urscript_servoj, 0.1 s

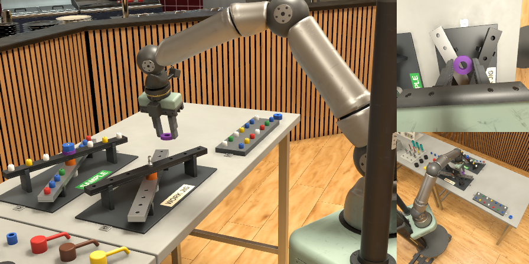R joints -14 33 23 83 -28 69 -74, 567 230 931, 12 -21 -97, -88 -47 0, 36. Torso joints 408. Base. Camera -646 965 1422, 78 -54 -33, -58 -81 -4
servoj([-0.2425, 0.5752, 0.3932, 1.4553, -0.4910, 1.2106, -1.2855])
rq_move(171)
set_torso([0.408])
set_base([0.000, 0.000, 0.0000])

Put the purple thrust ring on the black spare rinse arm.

servoj([-0.3204, 0.5673, 0.4087, 1.4406, -0.4828, 1.2561, -1.2094])
rq_move(194)
set_base([0.000, 0.000, 0.0001])
